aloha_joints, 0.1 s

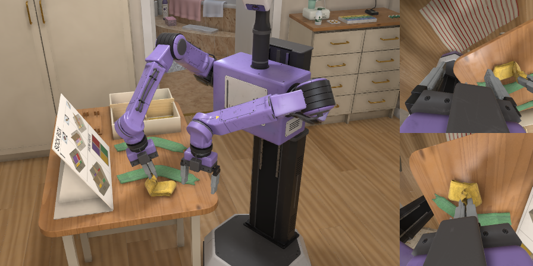R joints 132 -8 14 79 29 -76 -27, 520 -80 76, -25 15 -96, 83 -49 -29, 7. L joints 128 30 51 107 -40 -74 99, 475 106 105, 3 -6 -100, 33 -94 6, 94. Torso joints 650. Base. Camera 1264 917 917, -61 -62 -48, -71 71 -1
[2.235, 0.530, 0.890, 1.865, -0.706, -1.299, 1.728, 1.00, 2.302, -0.134, 0.243, 1.383, 0.499, -1.321, -0.466, 0.07, 0.650, 0.000, 0.000, 0.000]

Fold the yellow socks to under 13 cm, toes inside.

[2.251, 0.596, 0.864, 1.871, -0.691, -1.391, 1.628, 1.00, 2.273, -0.120, 0.272, 1.435, 0.548, -1.297, -0.438, 0.08, 0.650, 0.000, 0.000, 0.000]
